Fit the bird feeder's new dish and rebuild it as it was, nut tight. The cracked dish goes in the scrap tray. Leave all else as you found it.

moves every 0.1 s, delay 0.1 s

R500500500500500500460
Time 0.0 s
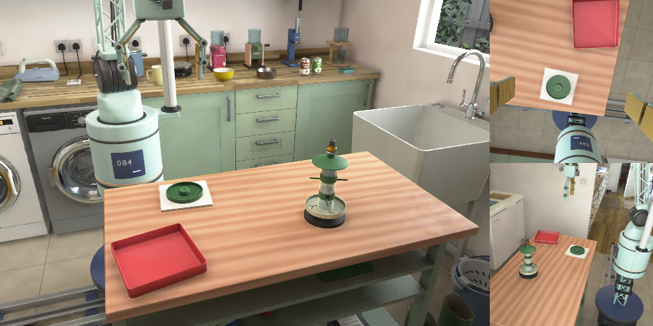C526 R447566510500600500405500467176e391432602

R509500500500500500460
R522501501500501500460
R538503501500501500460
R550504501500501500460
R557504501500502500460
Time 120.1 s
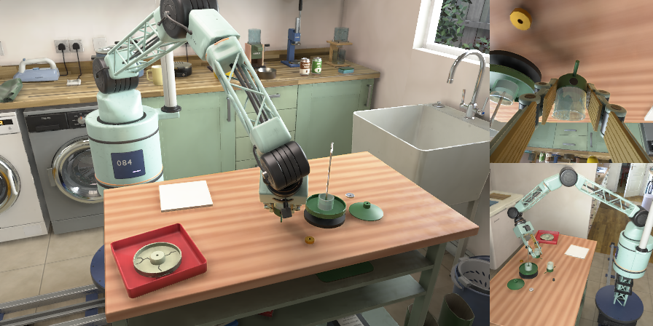C526 R529652500507574567400501509048e464520518

R505441502
R507443503
R509443503
R513444504
R517445505
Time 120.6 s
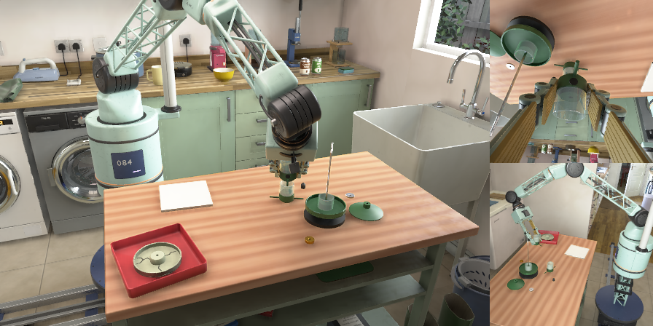C526 R533622502506574567400500509048e461505526

R522448508
R528451510
R536457513
R542465514
R546475516
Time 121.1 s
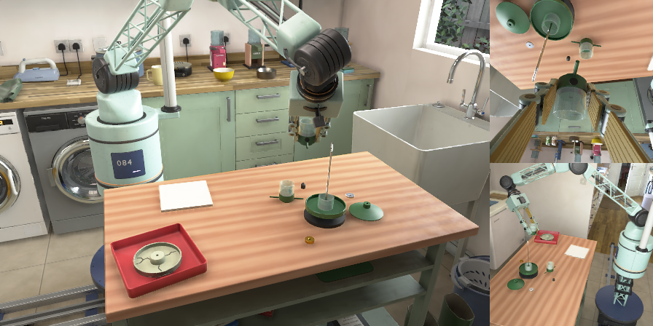C526 R549598507505574567400499508048e466503533

R546486515
R537504512
R524520508
R511524504
R504520500
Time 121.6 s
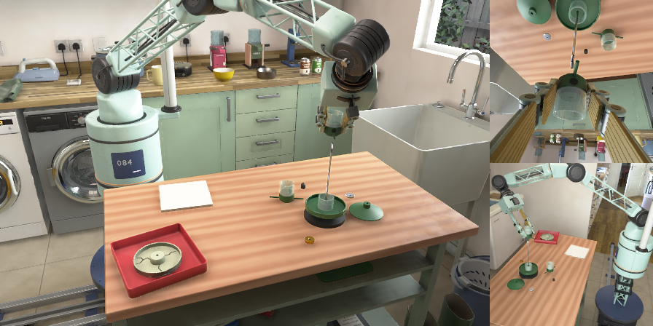C526 R564600513505573568400499508048e476513535

R500511499
hold
hold
hold
R501501500
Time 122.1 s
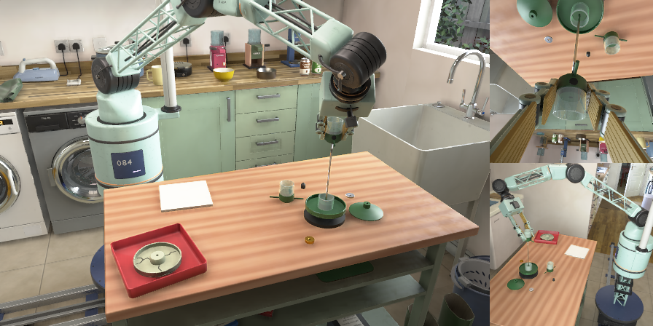C526 R564602513506573568400500509048e476513534

R500502500
R500504500
R500505500
R500505500
R500505500
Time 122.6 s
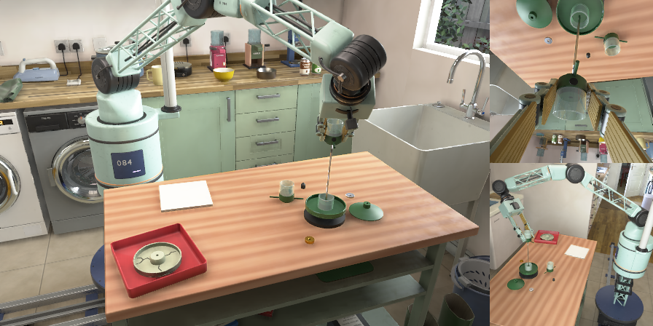C526 R564604513506573568400500509048e476514534

hold
hold
hold
R500513500
R500527500
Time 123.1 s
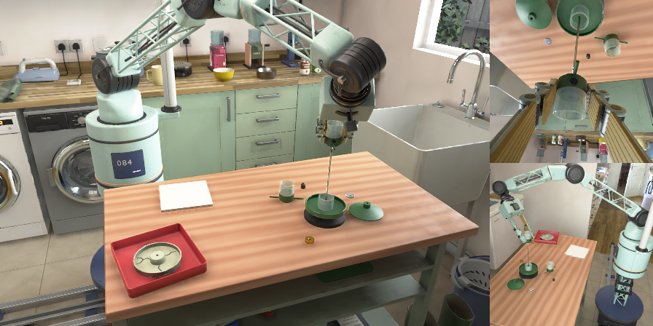C526 R564606513506573568400500508048e477514534

R500539500
R500543499
R500553499
R500550500
R500544500
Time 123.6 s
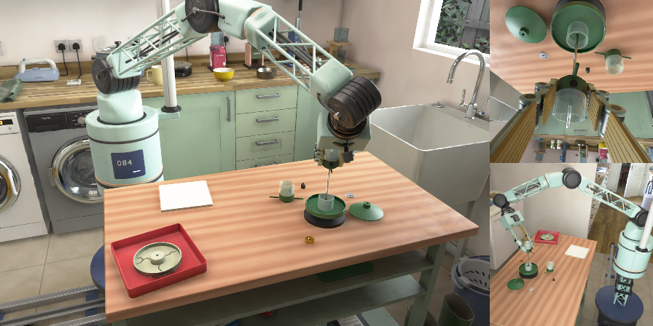C526 R564628513505572569400500508048e480525530

R500544500
R500543500
R500538500
R500529500
R500519500
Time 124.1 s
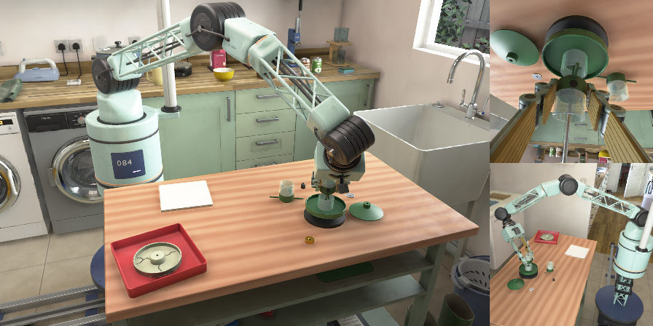C526 R564649513506572569400500508048e483535527

R500509500
hold
hold
hold
R500500500500500500522
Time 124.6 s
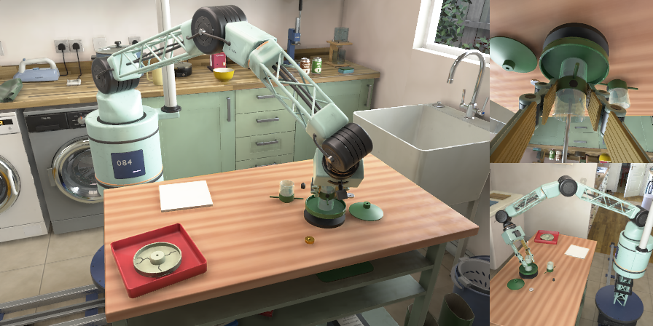C526 R564651513506573568400500509048e483535527

hold
hold
hold
hold
hold
